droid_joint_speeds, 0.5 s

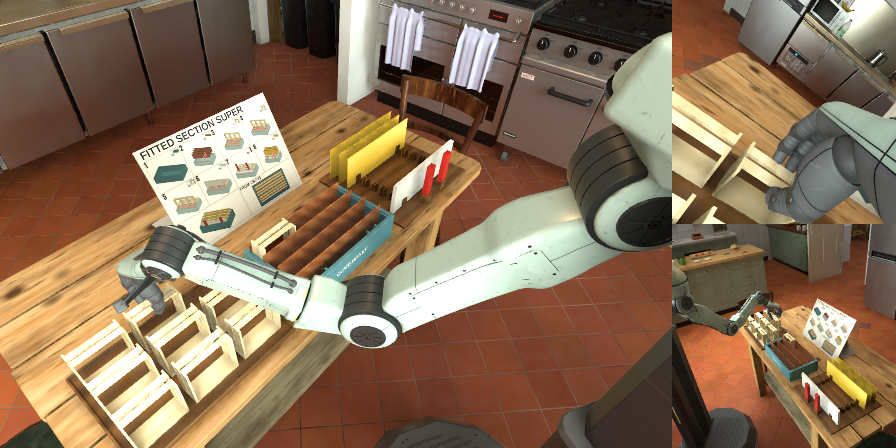R joints -62 36 74 -19 -77 30, 461 619 123, 2 1 -100, 86 51 2, 28, tips 19 32 148, 31 80 150, 8 80 149, -13 49 73. Torso joints 617. Base. Camera -170 447 871, 68 -25 -69, -32 -95 2

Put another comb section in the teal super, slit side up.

[0.00, 0.05, 0.11, 0.01, -0.15, -0.05, 0.88, 0.000, 0.000, 0.000, 0.000, 0.000, 0.000, 0.000, 0.000, 0.000, 0.000, 0.002, -0.005, 0.000, 0.000, 0.000, 0.000]
